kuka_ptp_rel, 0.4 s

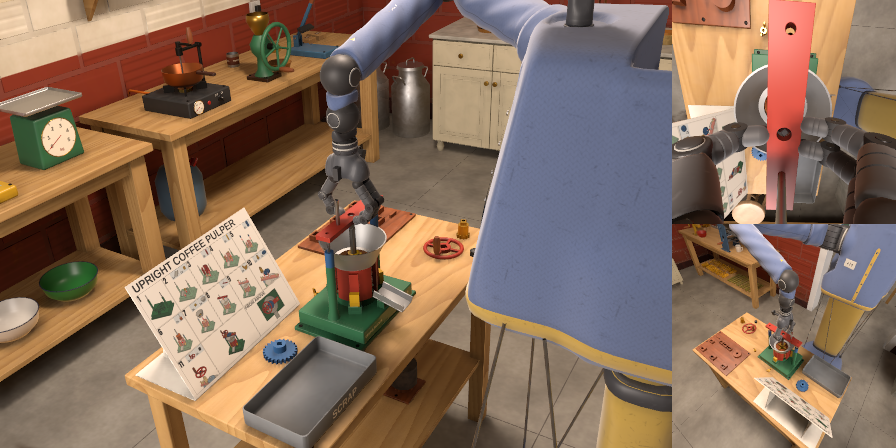R joints 107 41 -118 127 -70 1 -4, 592 -196 270, -2 0 -100, -100 5 2, 34, tips 0 -29 158, 15 28 159, -15 28 159. Torso joints 805. Base. Camera -177 1094 1057, 47 -75 -47, -86 -50 -6

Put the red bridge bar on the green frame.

PTP_REL {A1 -0.81, A2 -0.15, A3 -0.55, A4 -0.36, A5 0.60, A6 -0.99, A7 -0.30}
GRIP(18.9)
